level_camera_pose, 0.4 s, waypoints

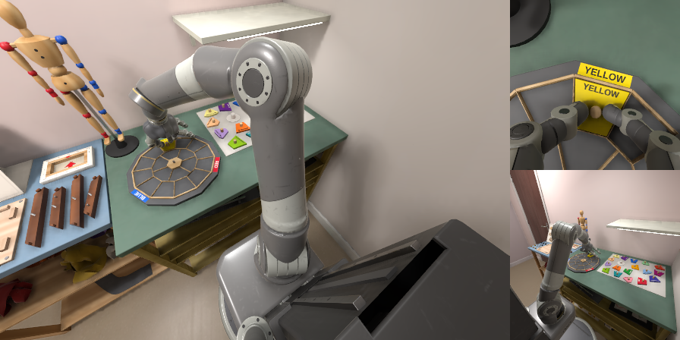R -384 506 545, -32 89 31, 74 3 67, 16, tips 0 -20 176, 30 110 168, 0 19 178, -30 110 167. Base. Camera 557, 0 79 61, 100 0 0
R404627386468589531574503567016t500500500i500500500m500500500r500500500 B500500500

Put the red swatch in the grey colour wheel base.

R406621387470590532575502566033t500491500i500512491m500507500r500512491
